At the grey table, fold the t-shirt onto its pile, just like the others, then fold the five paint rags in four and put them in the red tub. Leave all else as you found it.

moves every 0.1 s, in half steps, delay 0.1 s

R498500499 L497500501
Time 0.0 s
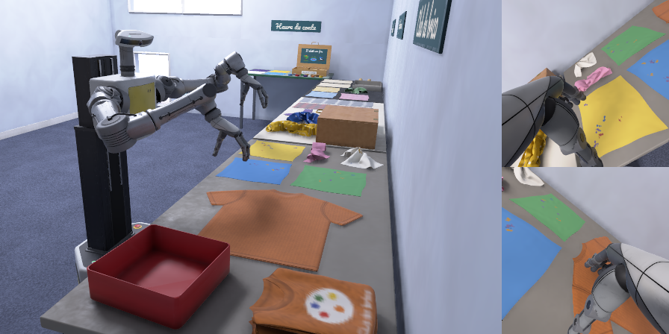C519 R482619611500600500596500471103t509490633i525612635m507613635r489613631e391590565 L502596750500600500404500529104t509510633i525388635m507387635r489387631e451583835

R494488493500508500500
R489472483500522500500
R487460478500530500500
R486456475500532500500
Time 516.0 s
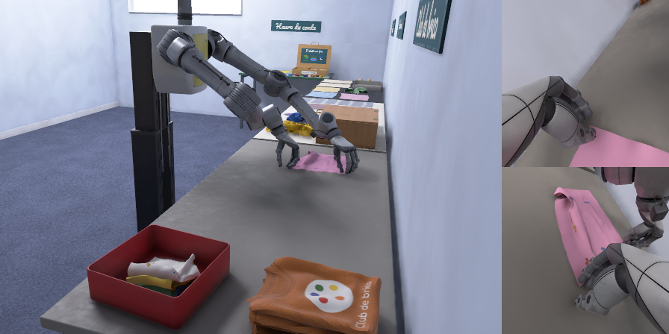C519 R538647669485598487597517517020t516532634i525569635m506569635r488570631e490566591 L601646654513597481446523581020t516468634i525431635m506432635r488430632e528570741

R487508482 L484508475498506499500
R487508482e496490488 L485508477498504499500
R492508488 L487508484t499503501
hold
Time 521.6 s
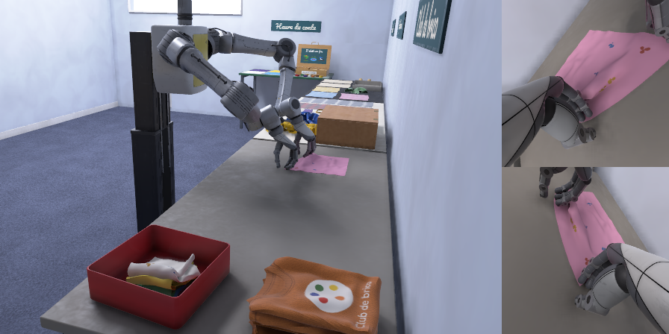C519 R536647665485598487597517516020t516532634i525569635m506569635r488570631e489564588 L563647714493598517417485553019t516468634i524433635m506432635r488430632e540533783

Li501498501
hold
L490506505
L482506508i500497502
L479506511
L481506512i500497501
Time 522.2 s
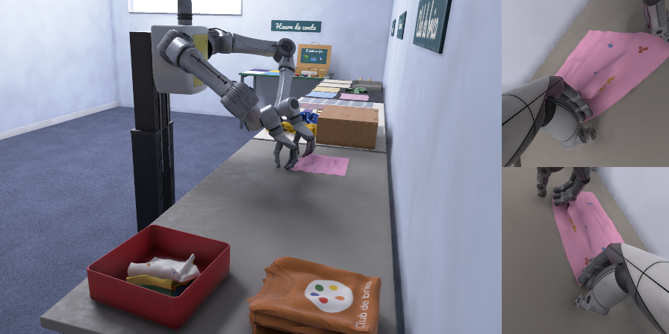C519 R536647665485598487597517516020t516532634i525569635m506569635r488570631e489564588 L561647714493598517417485553019t516468634i525432636m506432635r488430632e539533785

Ri500505501 L479508511e500498500
L479508511
L479508511
L478508513
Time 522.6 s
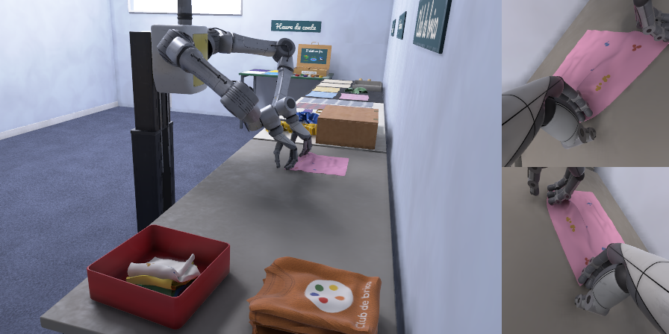C519 R536647665485598487597517517020t516532634i525569635m506569635r488570631e489564589 L558646716493598517417485553020t516468634i525431636m506432635r488430632e539533786

L478508513
L479508511i501498500
L479508511
Ri501505502 L481508512
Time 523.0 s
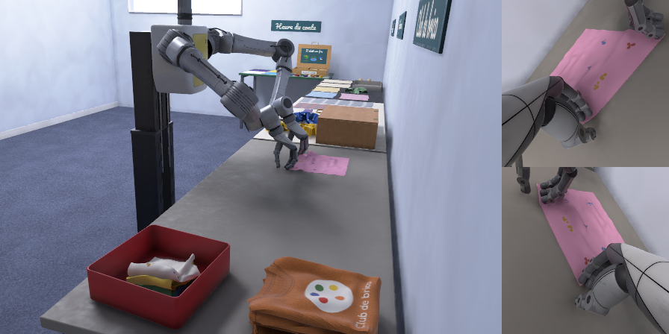C519 R536647665485598487597517517020t516532634i524569635m506569635r488570631e489564589 L554647718493598517417485553020t516468634i525431635m506432635r488430632e538534790

L486506508
hold
Li500499501
hold
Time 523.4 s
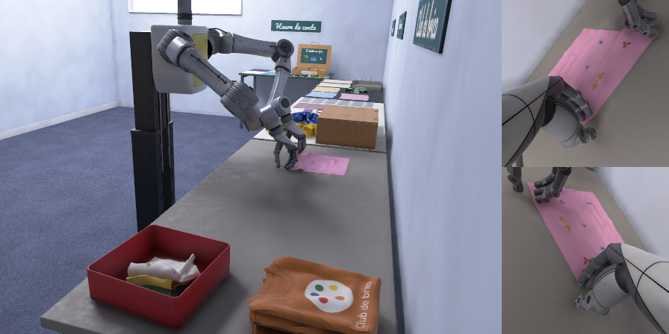C519 R537646665485598487597517517020t516532634i525568636m506569635r488570631e489564589 L552646719493598517417485553020t516468634i525431635m506432635r488430632e538534791

R498506499i501506501 L497504503i500499501
R498492499 L497492503
R498480499 L497480503e504472495
R497482501i501501500 L497482501i500501500
Ri500496499 L496492500
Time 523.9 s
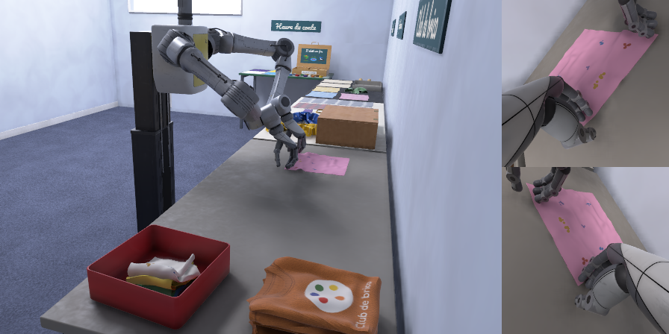C519 R537644665485598487597517516022t516532634i526574637m506569635r488570631e489563588 L552644720493598517417485553021t516468634i525430636m506432635r488430632e538531791

Ri499495499 Li500501499
hold
hold
hold
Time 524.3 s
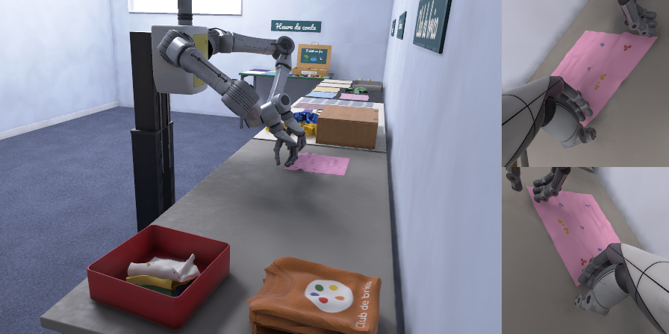C519 R536643665485598487597517516020t516532634i525569636m506569635r488570631e489563588 L552643720493598517417484553020t516468634i525431635m506432635r488430632e538531790

R513490499501508496500t499497500i500503500m500503500r500503500 L517490500496496499500t499503500i500497500m500496500r500497500
R529478498505518493500t499493500i500507500m500507500r500507500 L533478502493490497500t499507500i500493500m500492500r500493500
R536474496505522491500t499491500i500510500m500510500r500509500 L541474505491488496500t498510500i500490500m500490500r500491500
R537476499505520493500t499491500i500510500m500510500r500509500 L539476504491488496500t498509500i500491500m500491500r500491500
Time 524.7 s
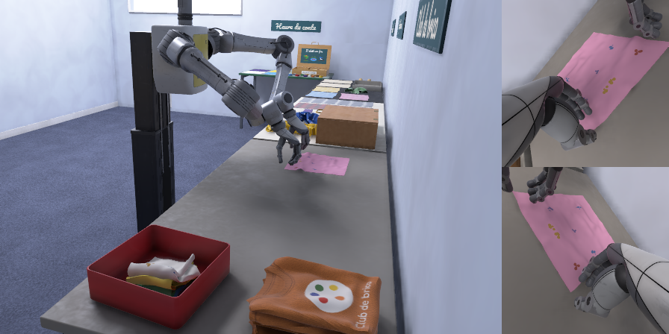C519 R542640665487599491599513507033t515526634i525576636m506576635r488576631e490563588 L558639720493599512414488549034t514474634i525424635m506424635r488424632e537529794

R537476499505520493500t499494500m500506500 L540476502491488496500i500494500
R537478497504520491500e512492509 L540478500491488495500e497486507
R540488496504520491500 L544486497493490495500
R543498495503518493500 L547498494495492496500
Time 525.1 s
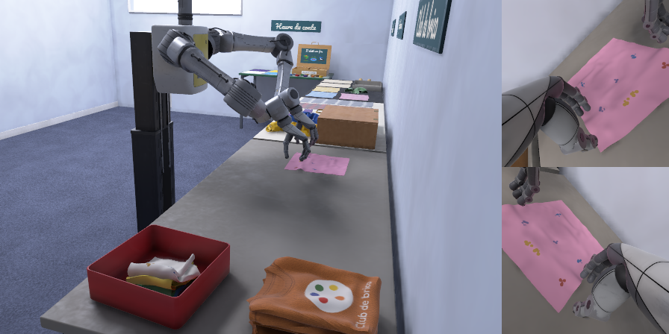C519 R551635665492600496599508492045t514520634i525582636m506582635r488582631e492562590 L568635719495600506410493542045t514480634i525418635m506419635r488418632e537527796

R546504492501518492500 L550506493495492496500
R548504492501518492500 L550504491496492494500
R545506494503518493500 L550502491496492494500e505506481
R544504495503518493500 L548504492496492494500
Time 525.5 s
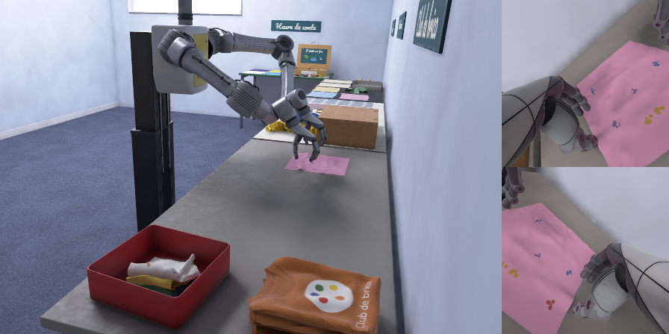C519 R560636663495600498598504480045t514520634i525582636m506582635r488582631e493564593 L578636718497600503407496537045t514480634i525418635m506419635r488418632e537529794

R545502494501518492500 L548504491496492494500
R543506495501516492500e517508523 L546508492496492494500
R527520497500510494500e511510517 L527518495
R507532498e502514511 L507532498
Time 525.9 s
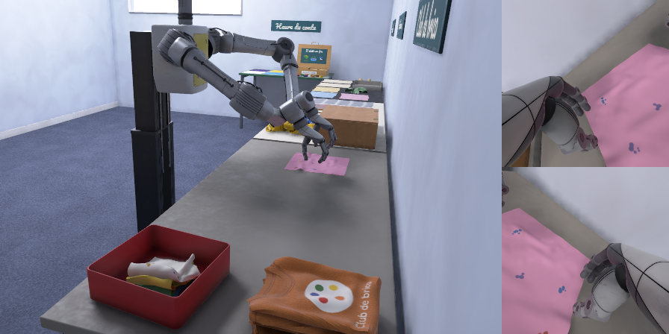C519 R570638662500600500595500468045t514520634i525582636m506582635r488582631e496567599 L588638716500600500405500532045t514480634i525418635m506419635r488418632e538534790

R498524499 L498522499
hold
hold
hold
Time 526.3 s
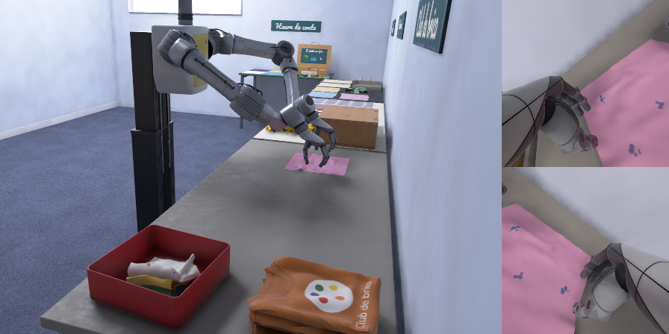C519 R570641662501600500595499468045t514520634i525582636m506582635r488582631e496568600 L588641716501600500405501532045t514480634i525418635m506419635r488418632e538536790

L498502499
hold
hold
R498500499
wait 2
R498508499 L497508501
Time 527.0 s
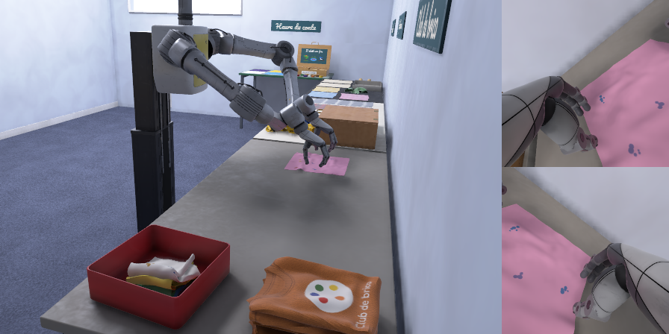C519 R570641662501600499595499468045t514520634i525582636m506582635r488582631e495568600 L588641716501600500405501532045t514480634i525418635m506419635r488418632e538537790

R498516499 L497516501
R497520501 L498520499
R499518502 L498520499
R499518502 L497518501
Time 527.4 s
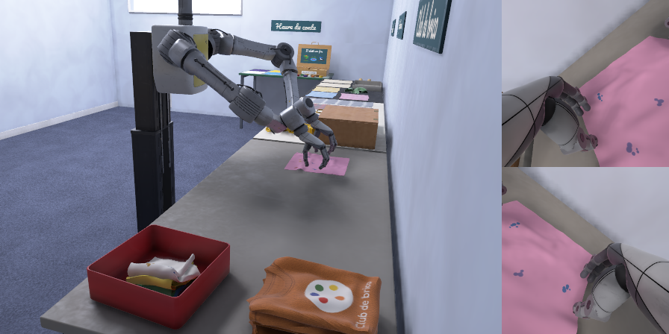C519 R570644662501600499595499468045t514520634i525582636m506582635r488582631e495570600 L588644716501600500405501532045t514480634i525418635m506419635r488418632e537539790

R497518501 L496518500
R497518501 L496518500e502510490
R498518499 L497518501
hold
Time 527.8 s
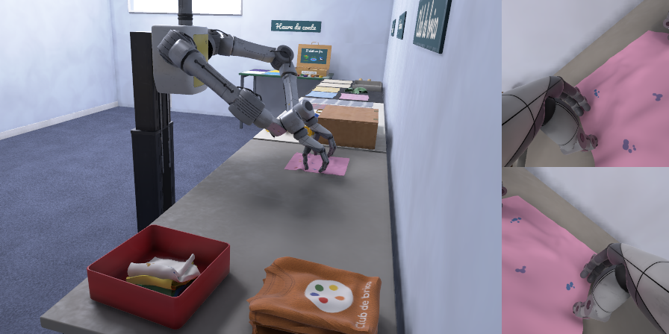C519 R570647663501600500595499468045t514520634i525582636m506582635r488582631e495573602 L588647716501600500405501532045t513480634i525418635m506419635r488418632e537542789

R498508499 L497510501
hold
hold
Rt501505500i500496500m500497500r500497500 Lt501495500i500503500m500503500r501504500
Rt501507500i500494500m500495500r500495500 Lt501493500i500505500m500505500r501506500
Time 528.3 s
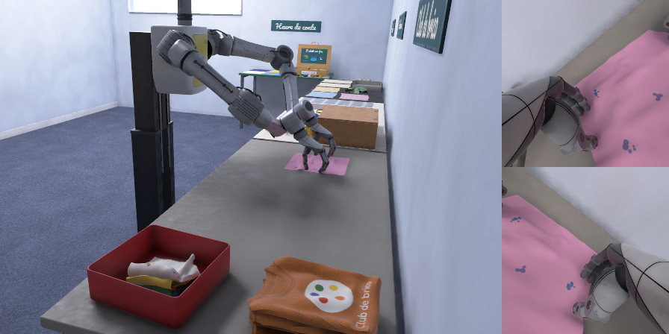C519 R570647663500600500595499468044t514520634i525581636m506581635r488581631e495573602 L588647716501600500405501532044t514480634i525419635m506419635r488419632e537542788

Ri500494500m500495500 Lr500506500
Ri500494500m500495500r500495500 Li500505500m500505500r500506500
Rt501505500i500494500m500495500r500495500 Lt501495500i500504500m500505500r500506500
Ri500494500m500495500r500495500 Lt501495500i500505500m500505500r500506500
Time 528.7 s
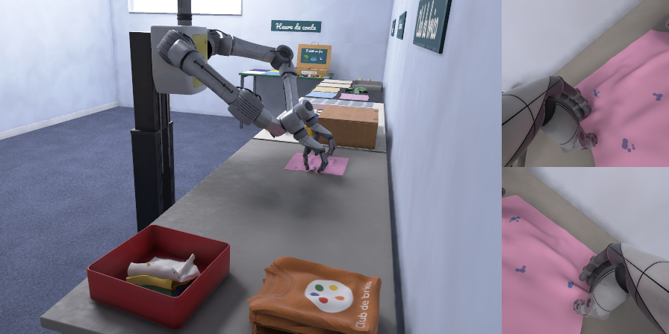C519 R570647663500600500595499468033t514525634i525574636m506575635r488575631e495573602 L588647716501600500405500532035t514476634i525425635m506425635r489426632e537542788

Rt501505500i500493500m500495500r500495500 Lt501494500i500505500m500505500r500506500
Rt501506500i500493500m500495500r500495500 Lt501494500i500505500m500505500r500506500
Ri500493500m500495500r500495500 L500510500t501493500i500505500m500505500r500506499
Rt501506500i500493499m500495500r500495500 Lt501493499i500505500m500505500r500506499
